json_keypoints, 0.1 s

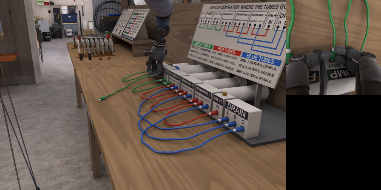R 875 -177 39, 3 28 -96, 18 94 28, 6, tips 0 -17 158, 15 11 160, -15 13 159. Base. Camera 63 -1277 391, 53 79 -32, 83 -56 0
{"arm": {"points": [871.5, -210.4, 154.8, 872.3, -189.9, 35.8, 877.1, -164.9, 43.1], "thumb": [0.0, -16.7, 158.5], "index": [15.2, 11.4, 160.0], "middle": [-15.2, 13.0, 159.1]}, "base": [0.0, 0.0, 0.000]}

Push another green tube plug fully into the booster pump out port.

{"arm": {"points": [869.7, -210.5, 154.7, 869.1, -197.4, 33.4, 876.9, -156.6, 45.6], "thumb": [0.0, -23.9, 159.0], "index": [15.2, 22.6, 160.0], "middle": [-15.2, 21.8, 160.1]}, "base": [-0.1, 0.0, 0.000]}
